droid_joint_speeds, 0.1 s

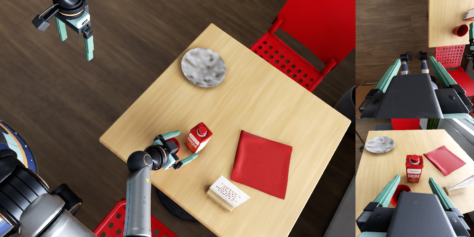R joints -5 72 -16 124 13 -57 71, 475 -404 122, 78 -22 -59, -27 -96 0, 80. L joints 116 3 -87 73 114 -101 74, 409 -37 356, 0 0 -100, 0 -100 0, 80. Torso joints 310. Camera 39 -486 1145, 43 14 -89, 59 -79 17

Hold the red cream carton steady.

[0.52, -0.53, -0.36, -0.62, -0.07, 0.18, -0.44, 0.00, 0.00, 0.00, 0.00, 0.00, 0.00, 0.00, 0.00, 0.00, 0.001]
